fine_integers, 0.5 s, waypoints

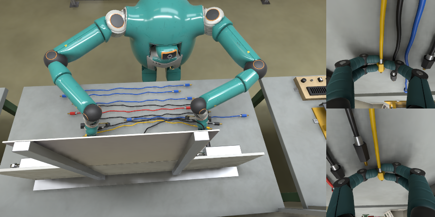R 522 -403 3, 8 -33 -94, 98 17 2, 8, tips 0 -14 129, 12 8 130, -12 14 130. L 519 192 3, 11 32 -94, -95 31 -1, 8, tips 0 14 130, 12 -9 129, -12 -12 131. Base. Camera 838 -82 931, -43 6 -90, 7 100 3
52154,-40263,333,18338,21792,-2931,830,0,-1412,12910,1151,829,12959,-1151,1426,13045,51881,19247,322,-16727,22960,2875,799,0,1434,12962,1152,-948,12920,-1151,-1201,13130,0,0,0

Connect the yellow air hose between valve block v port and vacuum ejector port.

52005,-39498,2719,17869,22185,-2882,0,0,244,11877,1151,-416,12271,-1152,-87,12288,51784,19077,2887,-16010,23422,2768,0,0,-223,11875,1151,191,12323,-1152,432,12218,9,-1,-1
